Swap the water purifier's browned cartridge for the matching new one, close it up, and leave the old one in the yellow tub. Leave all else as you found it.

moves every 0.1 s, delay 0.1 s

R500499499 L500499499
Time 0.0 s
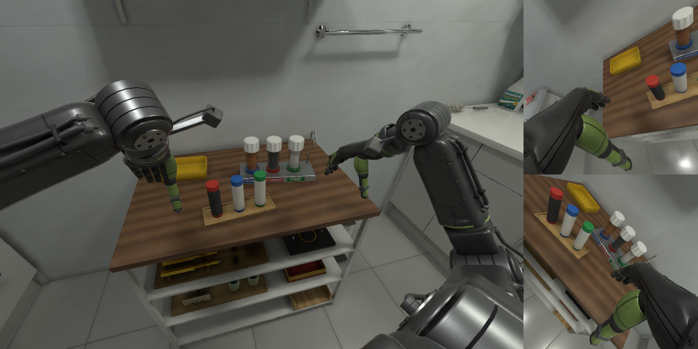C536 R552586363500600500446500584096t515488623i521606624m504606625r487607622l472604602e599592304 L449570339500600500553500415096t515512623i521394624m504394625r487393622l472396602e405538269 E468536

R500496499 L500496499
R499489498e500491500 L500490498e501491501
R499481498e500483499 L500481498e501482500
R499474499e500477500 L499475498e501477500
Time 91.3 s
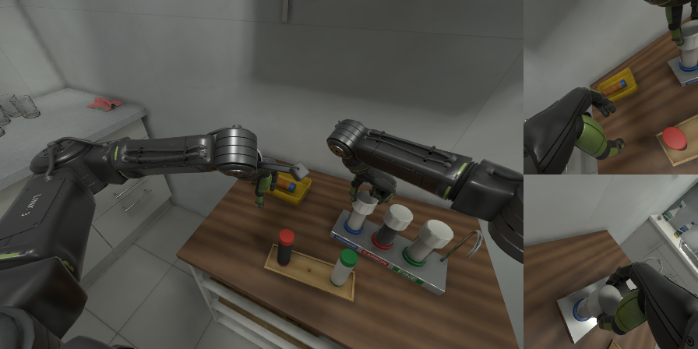C541 R569610352500600500599500488051t514514624i524579626m506580625r489542556l478542551e583552290 L500597347500600500467500406047t515484624i524422625m506422625r490460566l479461560e416560326 E519541

R500495498500507500500e490498504
hold
hold
R500499498500500500500
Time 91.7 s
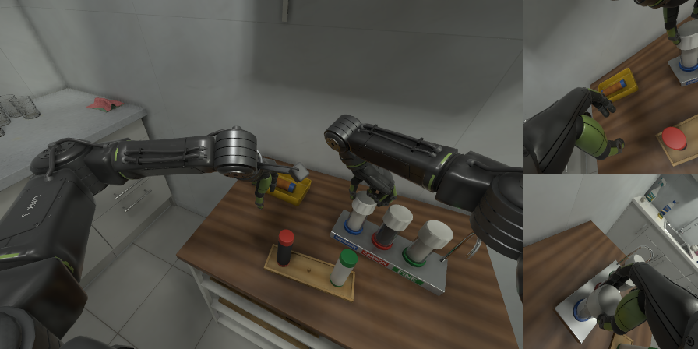C541 R569610352500600500596500473051t514514624i524580626m506580626r489542556l478542551e579550292 L500598346500600500467500406047t515484624i524422625m506422625r490460566l479461560e415560325 E519541

hold
R500498498
hold
hold
R499496498500499500500t502513499i499494500m500494499
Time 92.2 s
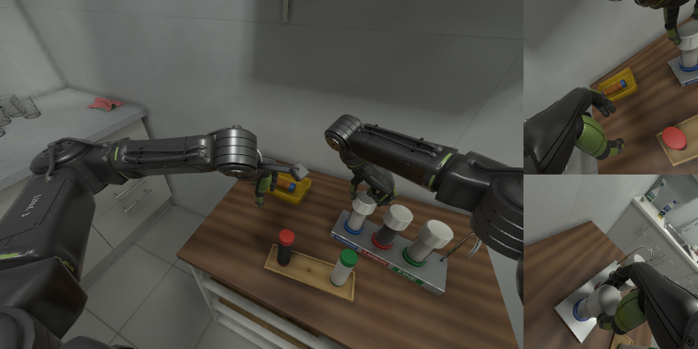C541 R569610352499600500596500473051t514514624i524580626m506580626r489542556l478542551e579551292 L500597347500600500467500406047t515484624i524422625m506422625r490460566l479461560e416560326 E519541

R499495498500497499500t500501500i500499500m500499500
R499495498500492499500t500498500i500502500m500502500
R500496499500485500500t499496500i500503500m500503500
R500497499500468500500t499494500i500504500m500504500r500499502l500499501
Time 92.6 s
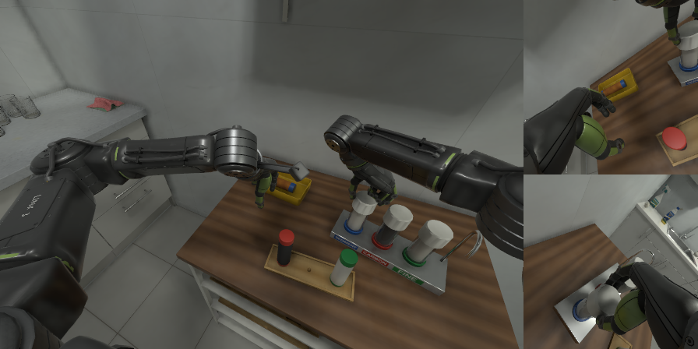C541 R569609352500600500599500485056t515512624i524583626m506583626r489542556l478542551e582549291 L500597347500600500467500406047t515484624i524422625m506422625r490460566l479461560e416560326 E519541

R501499499500453500500t500496500m500504499l501498503e536489482
R502499499499447500500m500502499r500499506l501497504
R502499499499445499500m500500499r500499504l501499505e540491473
R501499498499445499500m500499500
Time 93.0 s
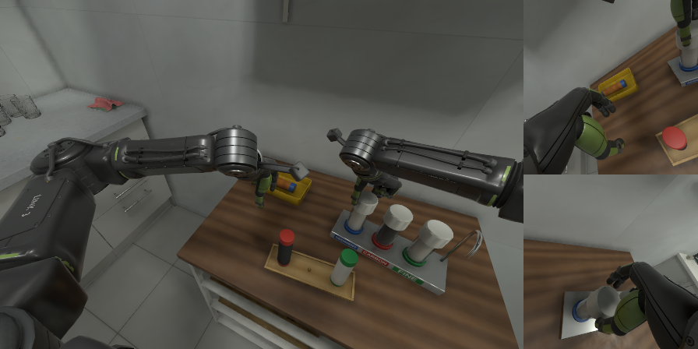C541 R569608353500600500582500558062t515508624i524585626m506586625r490541561l479539556e598545281 L500597347500600500467500406047t515484624i524422625m506422625r490460566l479461560e416560326 E519541

R501499498499445500500r500500502l500500503e537499468
R501498499499445500500t500501500r500500502
R501498499499447500500l500500502e524498474
R501500498499453500500r500500502
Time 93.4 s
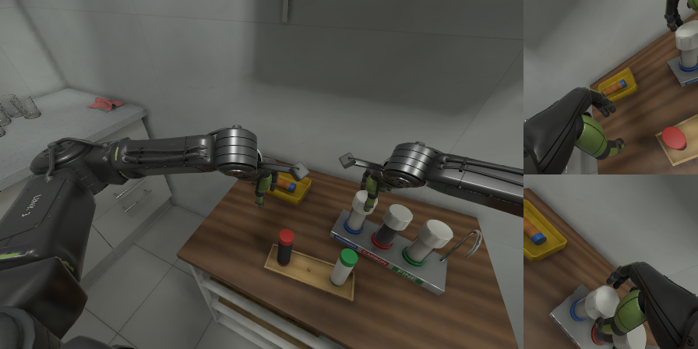C541 R569608352501600499523500597062t515508624i524585626m506585625r490540563l478539558e609544271 L500597347500600500467500406047t515484624i524422625m506422625r490460566l479461560e416560326 E519541

R501500499499461501500r500500502
R501501499499465501500
R501500500500465500500r500500501
R500500500500465500500
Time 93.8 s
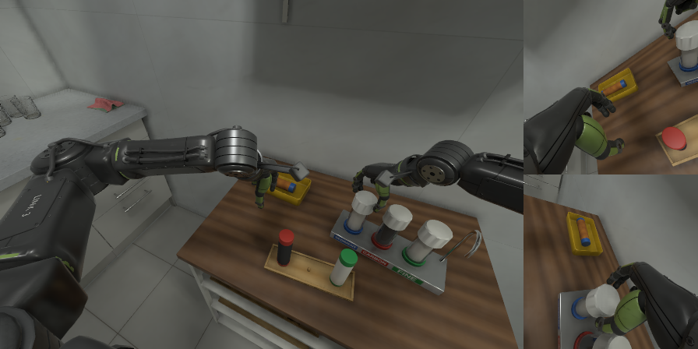C541 R569608352500600500459500591061t515509624i524585626m506585625r490540565l478539559e615548265 L500598347500600500467500406047t515484624i524422625m506422625r490460566l479461560e416560326 E519541

R500500499500465500500e496528507 Le500500500
R499500499500462500500e490537512
R499502498499458499500e480536521
R499502497499457499500
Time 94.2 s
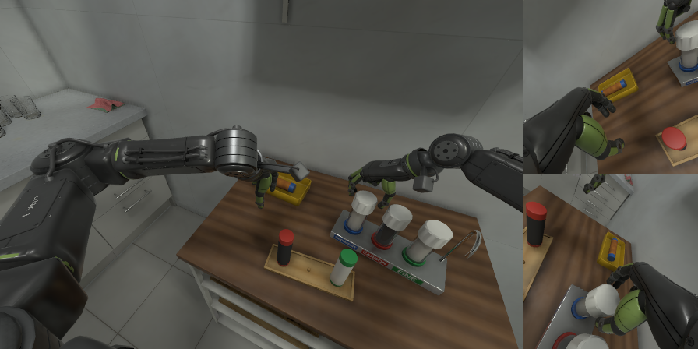C541 R569608352500600500416500555061t515509624i524585626m506585625r490540566l478539559e611561270 L500597347500600500467500406047t515484624i524422625m506422625r490460566l479461560e416560326 E519541

R499500498499462500500
R499499498500472500500
R499499498500486500500
hold
